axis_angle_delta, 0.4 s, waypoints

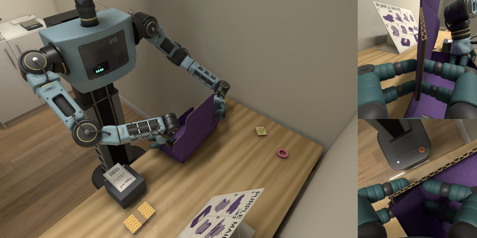R 335 52 21, -37 6 -93, 42 90 -11, 17, tips 18 -18 108, 19 15 105, -19 17 107, -19 -19 107. L 458 268 129, 39 -92 -2, -92 -39 4, 0, tips 19 7 108, 19 -6 107, -19 -7 108, -19 5 107. Base. Camera 864 -390 865, -49 52 -70, 73 68 0

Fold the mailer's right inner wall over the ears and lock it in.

right position: -0.1 -0.1 -2.5; rotation: -0.26 0.52 0.82 1.0; gripper: 0.2; thumb: 0.0 0.5 -0.3; index: 0.0 -0.4 -0.1; middle: 0.0 -0.7 -0.4; ring: 0.0 1.0 -0.5
left position: 0.1 -0.1 -0.3; rotation: -0.44 0.89 0.08 0.7; thumb: 0.0 -1.0 -0.8; index: 0.0 1.2 -0.9; middle: 0.0 1.3 -0.9; ring: 0.0 -1.3 -1.3
base: 0.0 0.0 0.0
